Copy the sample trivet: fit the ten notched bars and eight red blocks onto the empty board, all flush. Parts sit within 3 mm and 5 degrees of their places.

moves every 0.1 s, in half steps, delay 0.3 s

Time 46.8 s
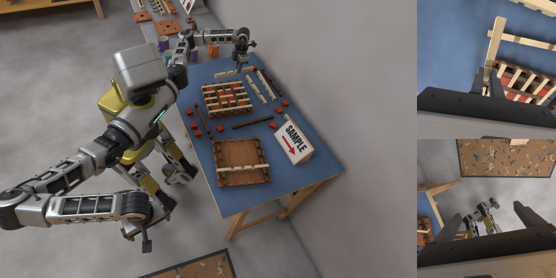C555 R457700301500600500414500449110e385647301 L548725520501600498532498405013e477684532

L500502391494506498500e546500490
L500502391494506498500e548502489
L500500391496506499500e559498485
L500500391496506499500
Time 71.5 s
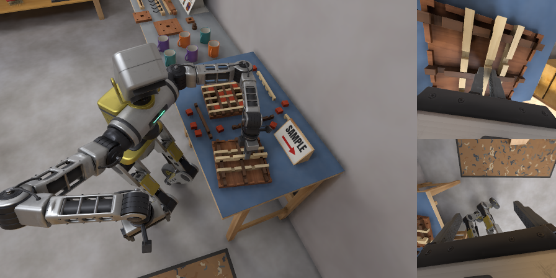C555 R457700301500600500414500449110e385647301 L548733388502598483512482402013e543682469

L500508500
L501506503
L501504503
L499506502503500499500
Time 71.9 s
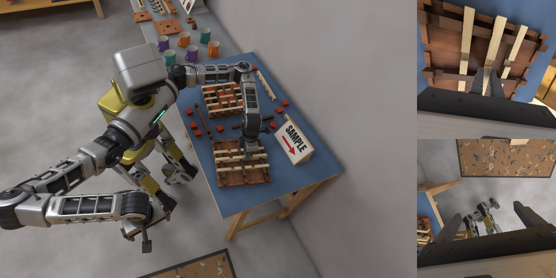C555 R457700301500600500414500449110e385647301 L548735387502598483512482402013e543682469

L500506500506500502500
L501506503509500501500
L499502504507500500500
L498502506507500500500
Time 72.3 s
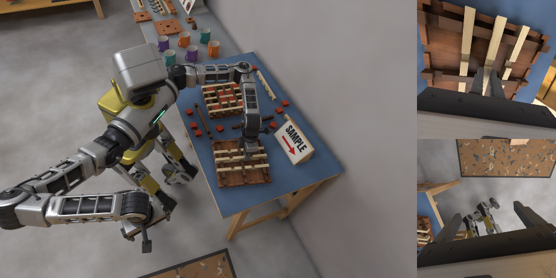C555 R457700301500600500414500449110e385647301 L548737388502599484512483402013e543683468

L498502506511500502500
L499504504513502502500
L499506502512502501500
L500506500512500501500
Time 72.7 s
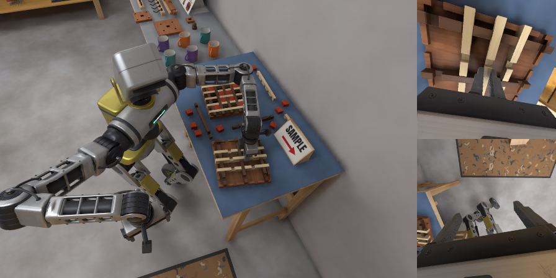C555 R457700301500600500414500449110e385647301 L548737388502599488512488402013e543683467

L501506498509500501500
L501506498506500502500
L499506497504500501500
hold
